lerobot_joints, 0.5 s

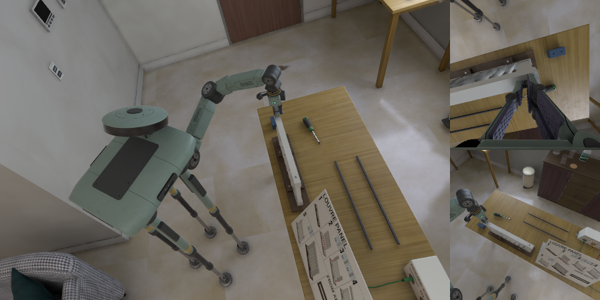R joints -3 110 70 83 71 111 161, 606 -347 1067, 0 0 -100, 93 36 0, 7. Torso joints 617. Base. Camera -238 -848 2170, 40 47 -79, 47 -84 -26
{"j1.pos": -2.7, "j2.pos": 110.2, "j3.pos": 69.7, "j4.pos": 83.2, "j5.pos": 70.7, "j6.pos": 111.4, "j7.pos": 161.1, "grip.pos": 6, "t1.pos": 616.8, "forward.pos": 0.0, "left.pos": 0.0, "turn_left.pos": 0.0}

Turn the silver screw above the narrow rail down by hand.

{"j1.pos": -2.6, "j2.pos": 110.3, "j3.pos": 69.6, "j4.pos": 83.1, "j5.pos": 70.8, "j6.pos": 111.5, "j7.pos": 161.2, "grip.pos": 19, "t1.pos": 616.9, "forward.pos": 0.0, "left.pos": -0.1, "turn_left.pos": 0.0}
